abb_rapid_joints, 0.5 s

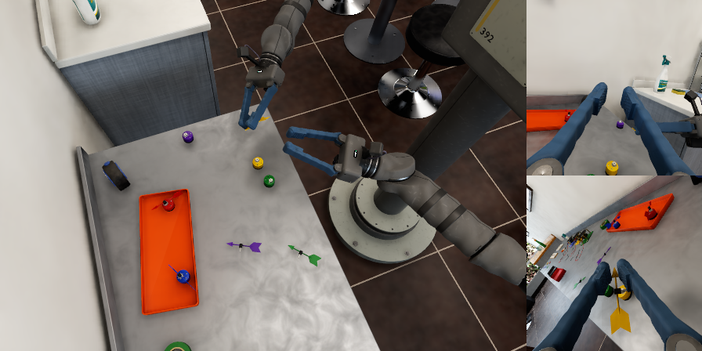R joints 37 61 -61 101 -27 8 -62, 619 -209 110, 70 67 -23, 48 -69 -54, 10. L joints 52 33 -86 110 -47 -49 -55, 582 -56 220, 76 -61 20, -63 -78 2, 22. Camera 828 273 884, -21 -38 -90, -89 45 1
T_ROB_R: MoveAbsJ [36.5,60.7,-60.7,101.0,-27.3,7.7,-61.9], vmax, fine, tool0;
T_ROB_R: g_MoveTo 10.1;
T_ROB_L: MoveAbsJ [51.6,32.8,-85.9,109.8,-47.1,-48.7,-54.7], vmax, fine, tool0;
T_ROB_L: g_MoveTo 22.0;

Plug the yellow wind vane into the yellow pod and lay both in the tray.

T_ROB_R: MoveAbsJ [26.5,56.7,-50.2,111.9,-14.5,-17.6,-48.9], vmax, fine, tool0;
T_ROB_R: g_MoveTo 7.5;
T_ROB_L: MoveAbsJ [47.3,21.3,-80.3,115.7,-7.2,-69.5,-69.5], vmax, fine, tool0;
